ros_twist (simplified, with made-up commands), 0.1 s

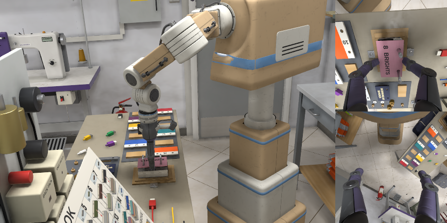R 283 30 527, 0 0 -100, 0 100 0, 126, tips 0 -74 146, 0 74 147. L 15 533 57, 0 0 -100, -81 58 0, 50, tips 0 33 146, 0 -34 146. Base. Camera -804 1058 623, 75 -55 -38, -61 -79 -6

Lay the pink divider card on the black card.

right_twist: {linear: {x: 0.000, y: 0.000, z: 0.000}, angular: {x: 0.00, y: 0.00, z: 0.00}}
right_gripper: {position: 0.126}
right_thumb: {thumb_x: 0.000, thumb_y: 0.000, thumb_z: 0.000}
right_index: {index_x: 0.000, index_y: 0.000, index_z: 0.000}
left_twist: {linear: {x: 0.001, y: 0.001, z: -0.033}, angular: {x: 0.00, y: 0.00, z: 0.00}}
left_gripper: {position: 0.035}
left_thumb: {thumb_x: 0.000, thumb_y: 0.000, thumb_z: 0.000}
left_index: {index_x: 0.000, index_y: 0.000, index_z: 0.000}
cmd_vel: {linear: {x: 0.000, y: 0.000}, angular: {z: 0.00}}
